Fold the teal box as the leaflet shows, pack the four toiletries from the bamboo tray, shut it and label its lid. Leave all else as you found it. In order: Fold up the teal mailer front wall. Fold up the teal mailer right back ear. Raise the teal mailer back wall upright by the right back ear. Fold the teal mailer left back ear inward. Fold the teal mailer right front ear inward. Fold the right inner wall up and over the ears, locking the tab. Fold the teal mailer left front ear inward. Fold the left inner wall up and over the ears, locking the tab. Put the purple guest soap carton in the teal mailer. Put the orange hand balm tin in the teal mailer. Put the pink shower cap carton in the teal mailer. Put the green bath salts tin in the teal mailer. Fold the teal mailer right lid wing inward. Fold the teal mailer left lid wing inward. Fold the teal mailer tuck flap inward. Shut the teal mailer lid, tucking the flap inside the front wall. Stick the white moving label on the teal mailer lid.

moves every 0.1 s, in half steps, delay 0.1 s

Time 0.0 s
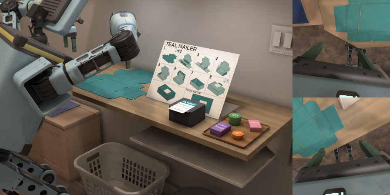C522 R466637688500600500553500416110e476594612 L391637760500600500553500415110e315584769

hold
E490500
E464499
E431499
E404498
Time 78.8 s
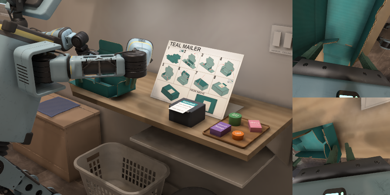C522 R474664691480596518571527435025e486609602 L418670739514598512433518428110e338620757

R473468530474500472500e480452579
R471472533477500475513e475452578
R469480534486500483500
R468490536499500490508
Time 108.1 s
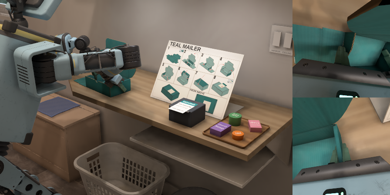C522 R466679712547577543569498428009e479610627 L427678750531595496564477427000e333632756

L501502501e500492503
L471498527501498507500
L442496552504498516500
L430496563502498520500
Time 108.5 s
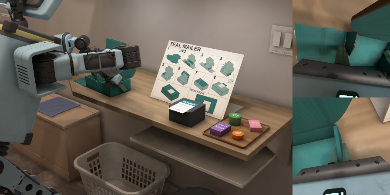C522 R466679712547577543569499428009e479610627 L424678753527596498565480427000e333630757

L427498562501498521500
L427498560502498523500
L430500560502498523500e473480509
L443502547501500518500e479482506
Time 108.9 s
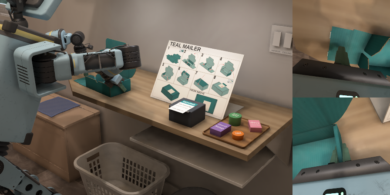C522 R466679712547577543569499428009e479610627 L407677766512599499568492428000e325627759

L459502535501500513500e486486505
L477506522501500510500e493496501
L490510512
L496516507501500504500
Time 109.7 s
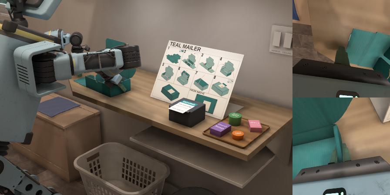C522 R466679712547577543569499428009e479610627 L398680773500600500569500428000e323625760

hold
L504502502500500500500
L507500496499502499500
L527490464492502491500
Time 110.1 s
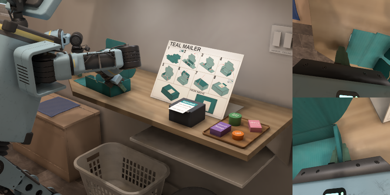C522 R466679712547577543569498428009e479610627 L398680773500600500569500428000e323625760

L548482431484500485500
L560486414482500484500
L564494413482500484500e529512493
L564500416485500487500
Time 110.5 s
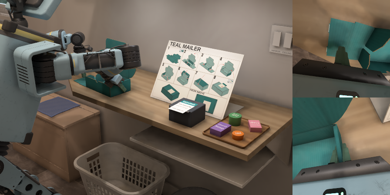C522 R466679712547577543569498428009e479610627 L409677758511599489568485428000e326628759

L564504422488500490500
L556506437
L544506456
L525504477
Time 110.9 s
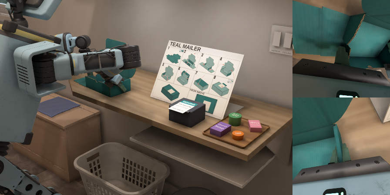C522 R466679712547577543569499428009e479610627 L421678742516597483567476430000e334631756

L504502499
L478498535503500503500
L452496566507500507500
L443496580511500509500e457476518
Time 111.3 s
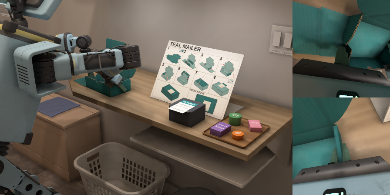C522 R466679712547577543569499428009e479610627 L419677745515598484567479429000e336631756

L443498580512500510500
L445500582511500512500
L446500580511500512500
L454502568510500510500
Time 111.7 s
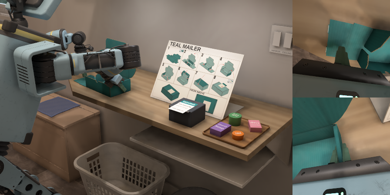C522 R466679712547577543569499428009e479610627 L406677763507599493569490428000e327626759

L466502551508500509500
L480506532505500506500
L491510517504500504500
L495518510503500503500
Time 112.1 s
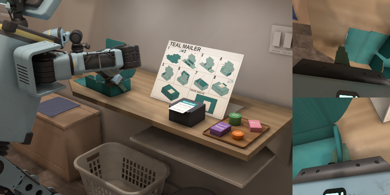C522 R466679712547577543569499428009e479610627 L399677772502600498569497428000e323625760

L498522507503500503500
L498516504
hold
hold
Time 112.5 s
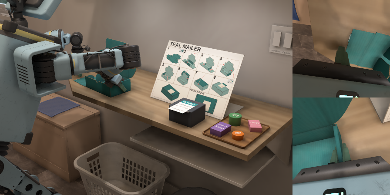C522 R466679712547577543569499428009e479610627 L398680773500600500569500428000e323626760

hold
L501504501
L501508501
L501510501
L501510501
L500510500
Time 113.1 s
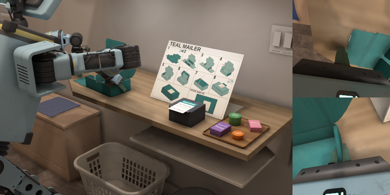C522 R466679712547577543569499428009e479610627 L398681773500600500569500428000e323627760

L500510500
L501510501
L501502501
hold
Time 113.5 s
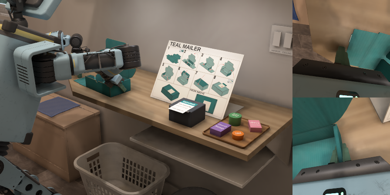C522 R466679712547577543569499428009e479610627 L398683773500600500569500428000e322627760

hold
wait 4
L506502500
L507502499
L507502496
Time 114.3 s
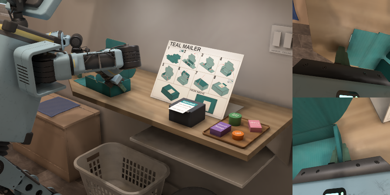C522 R466679712547577543569499428009e479610627 L398683773500600500569500428000e322627760

L507502496
L507502496
L507502496
L507500496
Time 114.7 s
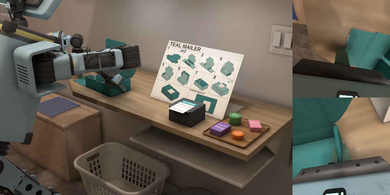C522 R466679712547577543569499428009e479610627 L399683772500600500569500428000e323627759

L507500496
L507502493
L501502501
hold
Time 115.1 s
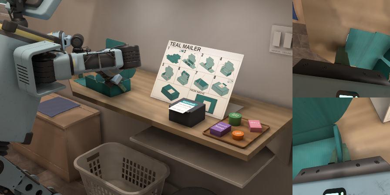C522 R466679712547577543569498428009e479610627 L400683771500600500569500428000e324627759

hold
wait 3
L503502497
L504500496
L506496495495500494500
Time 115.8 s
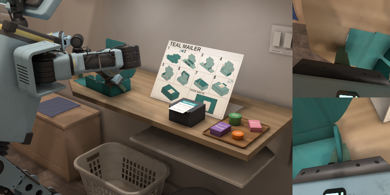C522 R466679712547577543569498428009e479610627 L400682771500600500569500428000e324628759

L506488495489500488500
L507482493481500482500
L509478492475500476500
L512476489473500474500
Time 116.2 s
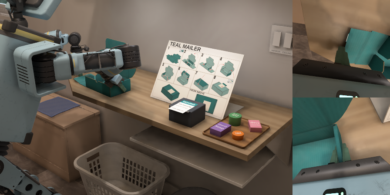C522 R466679712547577543569498428009e479610627 L400679771510599490569486429000e320628760

L513476488473500474500
L516482485471502475500
L518488484473502476500
L522494480479500481500
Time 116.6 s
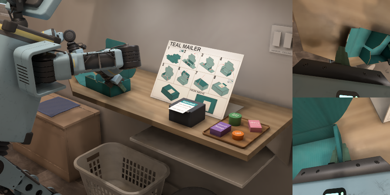C522 R466679712547577543569498428009e479610627 L402674769528592471563460434000e314630760

L526496478
L532490473503500503500
L532476476512500513510
L528464477521500519500e546462506
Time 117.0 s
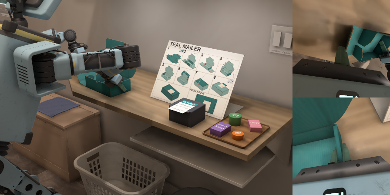C522 R466679712547577543569499428009e479610627 L407671764531590468562456435000e315632759

L523462481523500522500e548456505
L515476489515500516500
hold
hold
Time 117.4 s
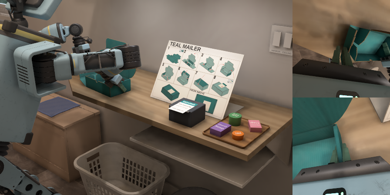C522 R466679712547577543569499427009e479610627 L410665761519596480567473431010e324624760

hold
hold
L513486491512500510515
L525470480522500521530
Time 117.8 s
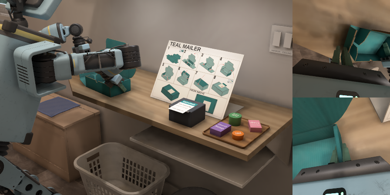C522 R466679712547577543569498427009e479610627 L410665761518597482567474431010e324624760

L534466471526500525500
L531474474525500524500
L519486485515500516500
hold
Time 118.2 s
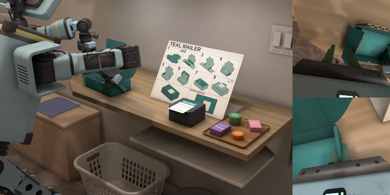C522 R466679712547577543568499427009e479610627 L416657755501600499569498428039e338617758

hold
hold
hold
L519498485503500497513
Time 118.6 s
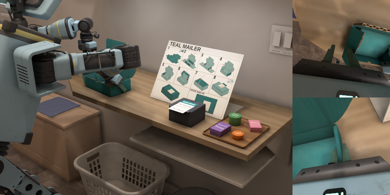C522 R466679712547577543569498427009e479610627 L416657755500600500569500428039e340616757

L532494470506500495520
L534498469510500490500
L529506476510500488505
L529516478512500486500
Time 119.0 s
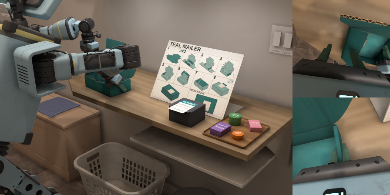C522 R466679712547577543569499427009e479610627 L421656750506600506569500428064e343616756

L532522481515500484500
L530528486516500482500e499510499
L526530492518500481500
L520532501519498479500
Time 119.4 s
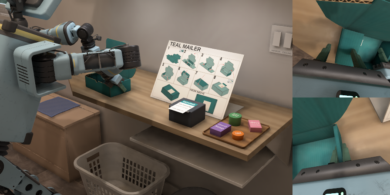C522 R466679712547577543569499427009e479610627 L427661746518597518569500428064e344618755

L515534508518498481491
L511530512518500481500
L509530513518500481486
L509530513520500481500
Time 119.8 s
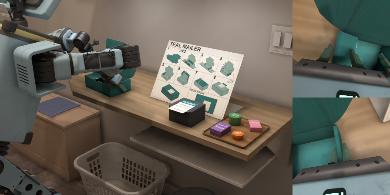C522 R466679712547577543569498427009e479610627 L430667747532589531569500428048e341623756

L510532510520500481496
L510534510522496485500
L510530510523492490496e510516493
L505524509520490495500
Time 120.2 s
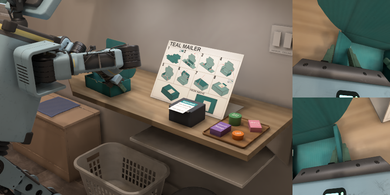C522 R466679712547577543569498427009e479610627 L432673748543578545571502429037e338628755

L500520508514490501494
L497518508507494504500
L498516504501496504490
L498512504499498501500
